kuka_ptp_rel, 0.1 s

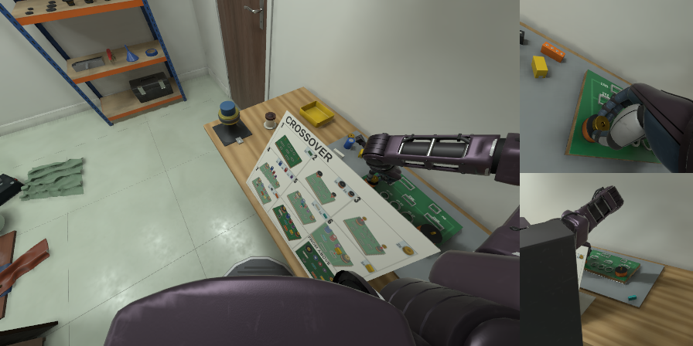R joints 104 62 -138 108 56 -81 141, 425 -395 65, 0 0 -100, 10 -99 0, 19, tips 13 22 105, 20 54 105, 5 54 105, -8 36 47, -18 35 42. Torso joints 668. Base. Camera 121 -3 575, 54 0 -84, 0 -100 0

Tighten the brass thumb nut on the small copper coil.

PTP_REL {A1 0.26, A2 0.56, A3 -0.28, A4 0.62, A5 -1.24, A6 0.64, A7 -1.42}
GRIP(5.1)
SET_thumb({thumb_x -1.0, thumb_y -7.0, thumb_z 2.0})
SET_index({index_x 0.0, index_y 3.0, index_z 1.0})
SET_middle({middle_x 0.0, middle_y 2.0, middle_z 1.0})
